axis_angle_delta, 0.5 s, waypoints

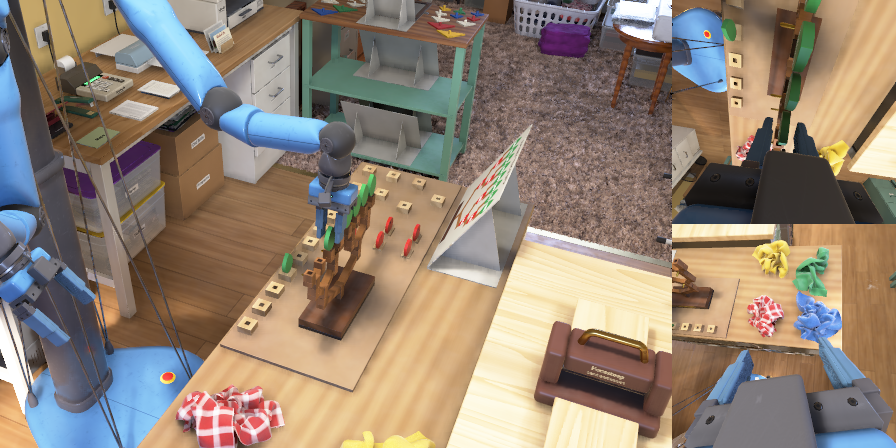R 389 -428 344, 61 16 -78, 26 -97 0, 94. L 655 70 271, -1 -9 -100, 100 0 -1, 32. Base. Camera 1135 -1088 1204, -30 75 -59, 92 39 3

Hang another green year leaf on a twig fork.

left position: -1.5 0.4 5.1; rotation: 1.00 0.00 -0.03 0.2
base: 0.0 0.0 0.0
